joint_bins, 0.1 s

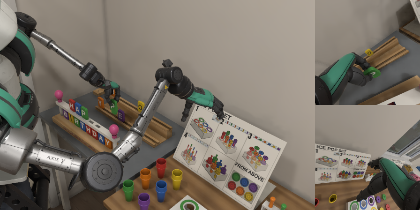R joints 60 15 -43 84 24 -83 44, 622 -50 402, 13 11 -99, 99 -4 12, 96, tips 15 -12 123, 21 106 124, 4 106 125, -13 107 122, -28 104 102. L joints 10 91 -42 124 28 -58 93, 378 405 204, 2 1 -100, -84 -54 -2, 7, tips 15 -34 124, 24 -56 125, 7 -56 125, -10 -42 56, -22 -42 51. Torso joints 439. Base. Camera 253 -845 993, 22 81 -54, 97 -25 2

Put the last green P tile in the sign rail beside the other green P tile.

128 128 128 128 128 128 128 255 128 128 128 128 128 128 128 128 128 128 128 128 128 128 128 132 142 112 139 116 134 146 0 128 128 128 128 128 128 128 128 128 128 128 128 128 128 128 128 128 128 128
